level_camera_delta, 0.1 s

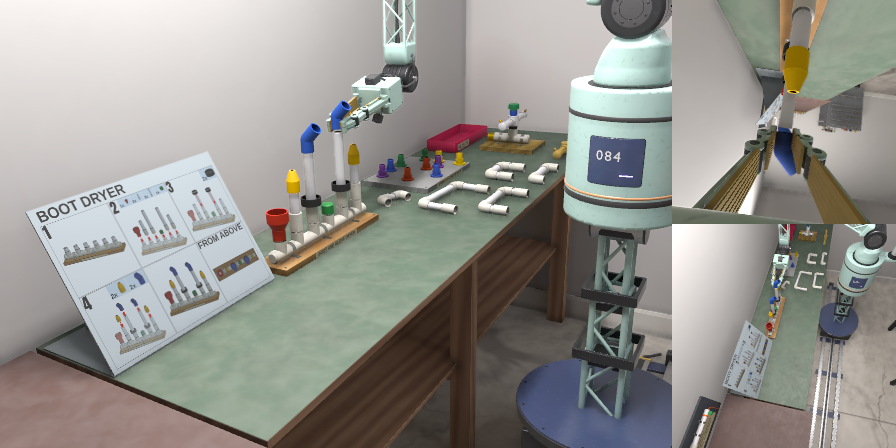R -9 359 1739, -54 20 -82, 84 0 -55, 29. Base. Camera 650, -2 34 94, 100 6 0

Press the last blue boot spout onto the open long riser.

R500500500501500500471 B500500500
